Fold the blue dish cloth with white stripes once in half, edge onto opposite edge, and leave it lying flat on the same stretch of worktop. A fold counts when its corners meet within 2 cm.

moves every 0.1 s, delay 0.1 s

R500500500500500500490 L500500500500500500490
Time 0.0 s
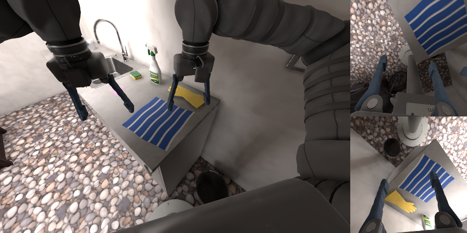C548 R515573330500600500403500477124e596525329 L450569315500600500597500523124e377520278

R499504502500507500500 L500504508500498500500
R497510506500518500476 L501511522500494500476
R496518511500530500500 L501519537500490500500
R495523514500539500483 L502526547500487500475
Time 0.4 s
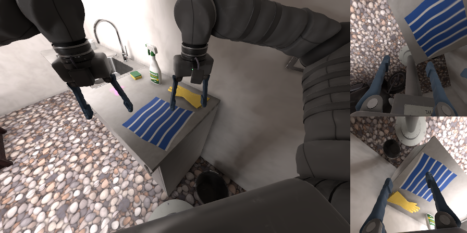C548 R514575331500600500401500489100e596525330 L450571320500600500596500527100e378521279

R494528515500546500500 L501530553500484500500
R493532516500551500481 L502535557500483500480
R493536517500555500500 L502539561501481500500
R493539517500558500480e494536510 L502543562501480500479
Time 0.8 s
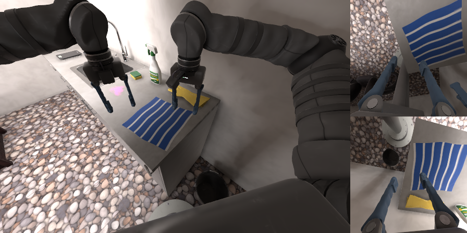C548 R512586337500600499413501549066e594535333 L451583340500600498589500546065e386527289

R493542517501560500500e494540509 L502546562502479500500
R493545517501562500490 L502549561501479501491
R494546516501561500500 L502550557501480501500
R495545515501559500500 L502550553501481501500
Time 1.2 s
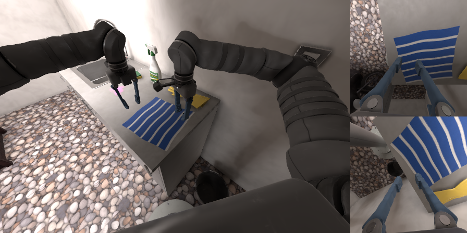C548 R510599342501600500458501591040e592545336 L452597358500600498577501564040e393534297

R495544513501555501500 L501549548502482500500
R495542512501551500500 L501547544502483500500
R496539510500546500500 L501543538502484500500e527532515
R496535509500540500500 L501538532502486500500e526529513
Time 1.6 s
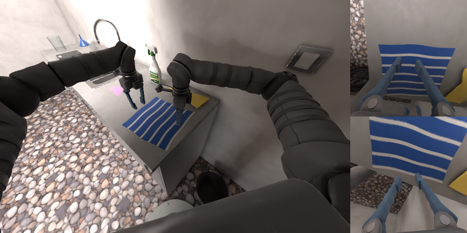C548 R508616347501600500528500596040e589561337 L452615376500600499560501580040e407547307

R498526506500530501500 L500528523502490500500
L500516513
R500505501 L500506505501498500500
R500500500501501500500
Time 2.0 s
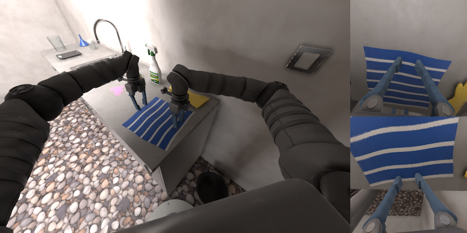C548 R507622348500600499552501585040e589567336 L452622382500600500552500585040e412553309

hold
hold
R500502500 L500501500
R500511501e499510499 L500510501
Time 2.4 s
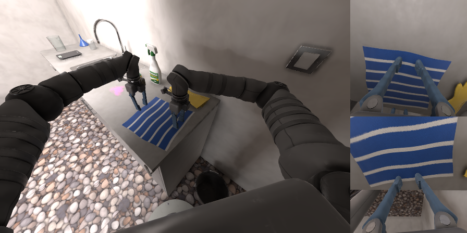C548 R507622348500600500552500585040e589567336 L452622382500600500552500585040e412553309

R500520502 L500519502
R500522502 L500522502
R500517501500500500487 L500518501500500500487
R500510501 L500510502
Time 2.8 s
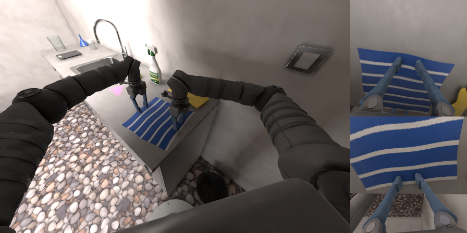C548 R507629349500600500552500585040e589571335 L452629382500600500552500585040e413556309

R501505502500500500473 L501506502500500500473
R502504503 L502504503
R502503503500500500493 L502505503500500500490
R502504503500500500494 L502505503500500500490
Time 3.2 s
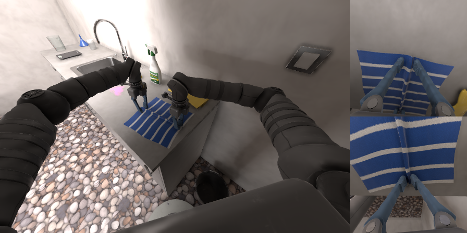C548 R507630350500600500552500585003e589572335 L453630383500600500552500585013e414557310

R502504503500500500495 L501504502500500500494
L501504502500500500494
L501504501500500500494
L500506500499500500490
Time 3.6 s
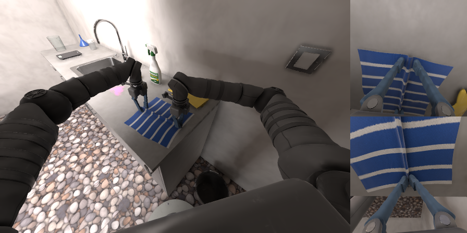C548 R508630351500600500552500585003e589572335 L453629384500600500552500585027e415557310

L500505500500500500491
L500503500500500500495
hold
hold
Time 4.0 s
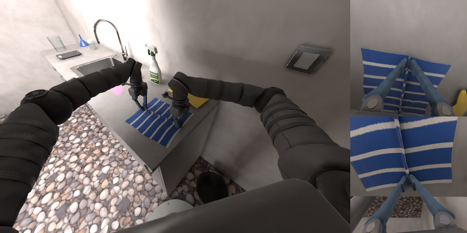C548 R508630351500600500552500585002e590572335 L453630384500600501552499585012e415557310

hold
hold
R501504500
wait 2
R501496500 L500496500
R501487500 L500487500
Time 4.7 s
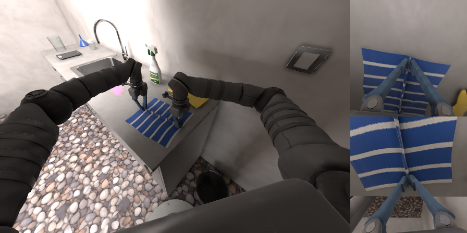C548 R508630351500600500552500585002e590572335 L453630384500600501552500585002e415557310

R501473501 L500472501
R502459503 L501458502
R503447505 L503446504
R504440506 L504440506
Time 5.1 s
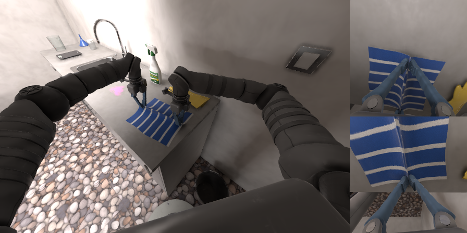C548 R508623351500600500552500585002e590567336 L453623384500600501552499585002e415553310

R504439507 L505439507
R504443507e498465502 L504444507
R504454506e498472501 L504454506
R503465504 L503464504
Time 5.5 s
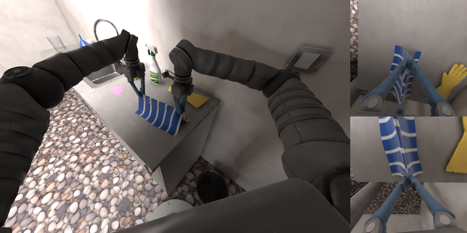C548 R510602353500600500552500585002e590554337 L455603387500600500552500585002e420541310

R502479503 L502479503
R500490501 L501490501
hold
hold
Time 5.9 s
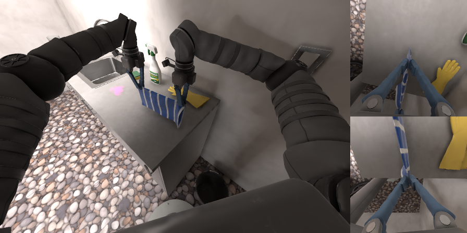C548 R510593354500600500552500585002e589548337 L456593388500600500552500585002e424535310

hold
hold
hold
hold
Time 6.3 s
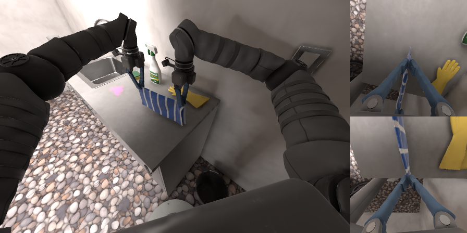C548 R510593354500600500552500585002e589548337 L456593388500600500552500585002e424535310

R496504493 L495504493
R491509484 L490510484
R483520472 L482520473e451513488
R478531464 L478530465
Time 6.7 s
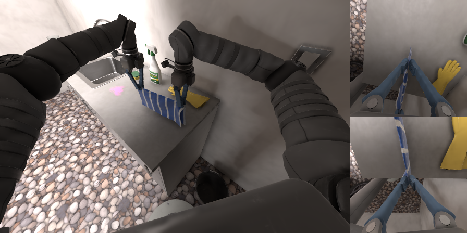C548 R509595351500600500552500585002e588551338 L454595385500600501552500585002e416537308

R475541460 L475540460
R475546458 L474546458
R475548458 L475548458
R475547460e476540501 L476548460
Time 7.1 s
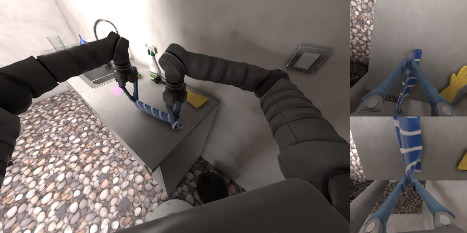C548 R500608338500600500552499585002e581562339 L445608371500600501552499585002e396546301

R478543464 L478544464
R481538469 L481539468
R486531477 L486531476
R490523483500500500532 L490523483499500500532
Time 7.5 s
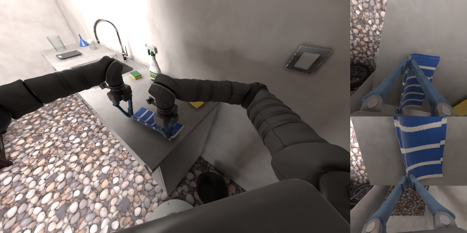C548 R494622327500600500552500585002e575571339 L439622360500600501552499585002e386552295

R493513489 L494513489
R496506493 L495506493
R498502496
hold
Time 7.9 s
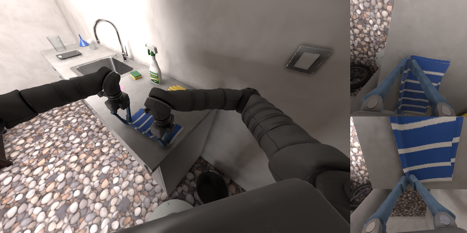C548 R491628322500600500552500585015e571575339 L436628355500600500552500585018e382555292

hold
hold
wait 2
R499488499500500500511 L500489499500500500511
R498476498500500500540 L499476497500500500540
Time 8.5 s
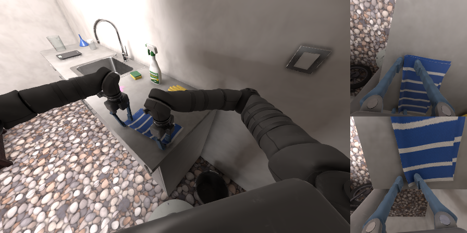C548 R491627322500600500552500585034e571575339 L435627355500600500552500585034e382555291

R497462496500500500540 L498462496500500500540
R497457494500500500540 L497456494500500500540
R497456494500500500540e490476505 L496457495500500500540
R497462494499500500540 L496462494500500500540
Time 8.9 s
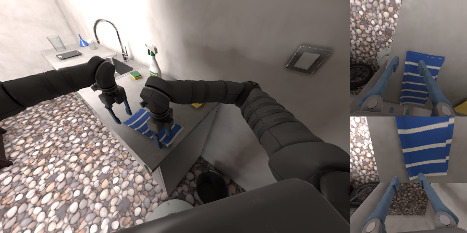C548 R490614320500600500552500585074e568567341 L435614353500600500552500585074e380547290

R497475497499500500540 L498476496500500500540
R499488499499500500540 L499488498499500500540
R500497500500500500532 L500497500499500500540
R500500500 L500500500499500500516
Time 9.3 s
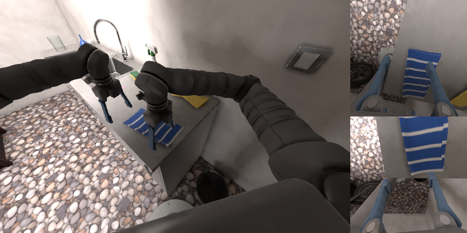C548 R489607319500600500552500585119e567564341 L434607353500600500552500585114e380543289

hold
hold
hold
hold
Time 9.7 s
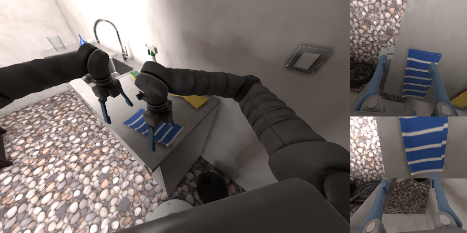C548 R489607319500600500552500585124e567563341 L434607352500600500552500585124e380543289

hold
hold
hold
hold
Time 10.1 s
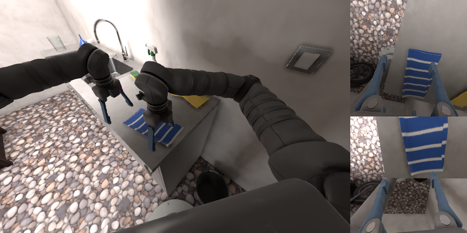C548 R489607319500600500552500585124e567563341 L434607352500600500552500585124e380543289

hold
hold
hold
hold
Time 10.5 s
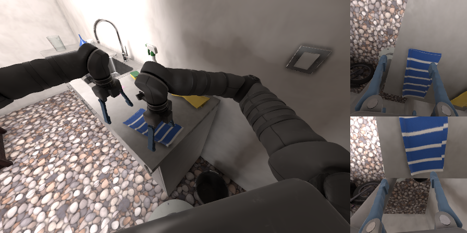C548 R489607319500600500552500585124e567563341 L434607352500600500552500585124e380543289

done
